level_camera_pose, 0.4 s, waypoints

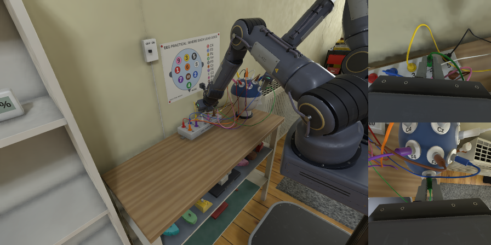R 392 372 951, -9 90 43, 58 -30 76, 11. L 58 494 976, -26 74 61, 92 0 39, 11. Base. Camera 577, -5 50 86, 100 9 0
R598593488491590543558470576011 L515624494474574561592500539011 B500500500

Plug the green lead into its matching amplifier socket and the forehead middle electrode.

R598593488491590543558470575000 L515625494473574562592500539000
